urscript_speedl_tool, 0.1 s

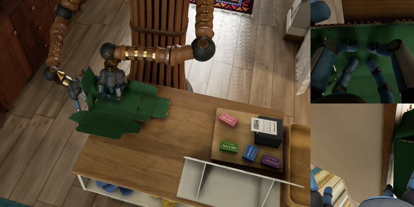R -293 1320 1067, 84 49 -22, 10 -55 -83, 195, tips 0 -137 159, 140 0 160, -15 127 171, -138 0 162. L -202 1235 1037, -1 100 -5, 87 3 50, 36, tips 0 28 179, 29 1 179, 0 -27 178, -29 0 179. Base. Camera 2119, 1 78 62, 100 -1 0

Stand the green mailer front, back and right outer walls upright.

speedl(in_tool([0.000, 0.000, 0.000, 0.00, 0.00, 0.00]), a=5) # right
rq_move(0) # right
set_thumb([0.000, 0.000, 0.000]) # right
set_index([0.000, 0.000, 0.000]) # right
set_middle([0.000, 0.000, 0.000]) # right
set_ring([0.000, 0.000, 0.000]) # right
speedl(in_tool([0.000, 0.000, 0.000, 0.00, 0.00, 0.00]), a=5) # left
rq_move(159) # left
set_thumb([0.000, 0.000, 0.000]) # left
set_index([0.000, 0.000, 0.000]) # left
set_middle([0.000, 0.000, 0.000]) # left
set_ring([0.000, 0.000, 0.000]) # left
set_base([0.000, 0.000, 0.00])
